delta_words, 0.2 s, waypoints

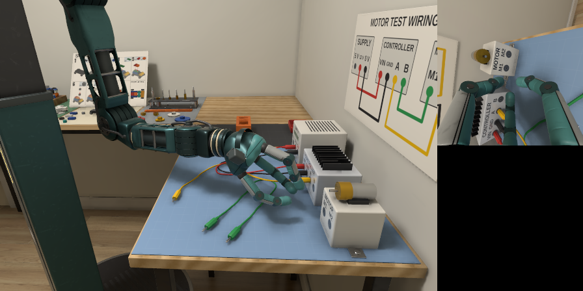R 133 300 474, 75 55 -36, -44 83 35, 26, tips 0 -22 152, 18 11 152, -18 11 152. Base. Camera 364, -1 39 92, 100 3 0

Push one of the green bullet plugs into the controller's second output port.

R right 1 down 1 near 7 cw 4 open 1t500500500i500500500m499501500 B500500500
